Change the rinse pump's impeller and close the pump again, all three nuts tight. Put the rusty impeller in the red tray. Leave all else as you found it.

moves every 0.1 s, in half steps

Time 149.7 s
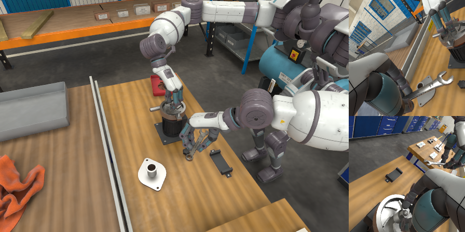C543 R500654447500600499555500416021t520537653i530578654m505578654e525598568 L522644374482598490591513460010t521457653i529427654m506426654e665591342

R508472512t502500500
R500476500
R500492497
hold
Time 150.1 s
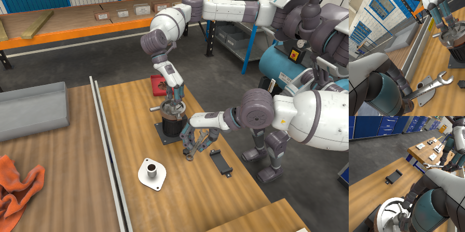C543 R500651447500600500555500417020t521537653i530578654m505578654e525596570 L522644374482598490591513460010t521457653i529427654m506426654e665591342

hold
hold
hold
R500512500
R500524500
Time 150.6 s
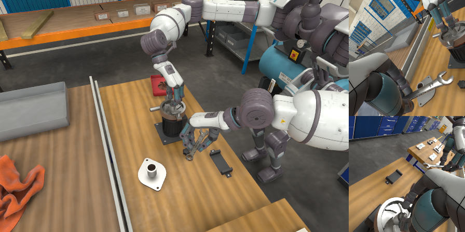C543 R500651448500600499555500417020t521537653i530578654m505578654e525596570 L522644374482598490591513460010t521457653i529427654m506426654e665591342

R499522501
R499510501t500502500m500499500
R500504500t500505500i500496500m500495500
R500502500500502500500
